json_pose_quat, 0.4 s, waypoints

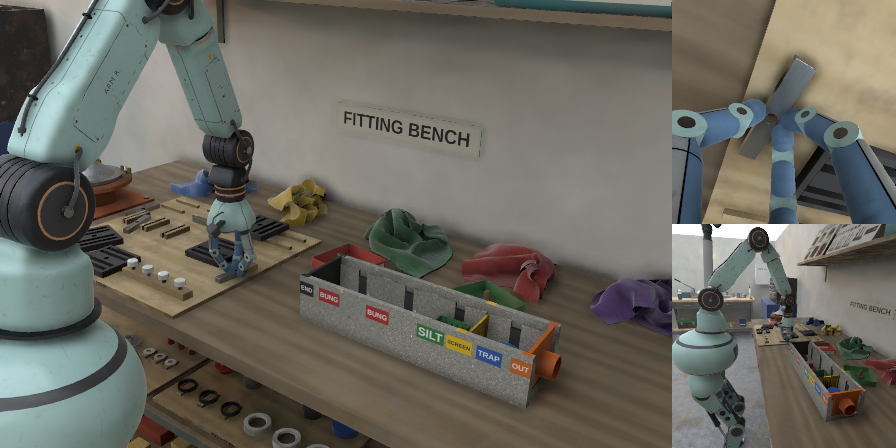R 405 45 24, 0 0 -100, 13 99 0, 7, tips 0 -24 145, 5 2 147, -5 2 146. Base. Camera -472 -834 616, 76 54 -37, 59 -81 2
{"arm": {"position": [0.405, 0.045, 0.024], "rotation": [0.001, 0.064, 0.998, 0.000], "gripper": 0.007, "thumb": [0.000, -0.024, 0.145], "index": [0.005, 0.002, 0.147], "middle": [-0.005, 0.002, 0.146]}, "base": [0.000, 0.000, 0.000]}

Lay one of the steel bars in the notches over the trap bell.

{"arm": {"position": [0.405, 0.045, 0.029], "gripper": 0.025, "thumb": [0.000, 0.000, 0.133], "index": [-0.027, -0.015, 0.117], "middle": [0.027, -0.015, 0.118]}}
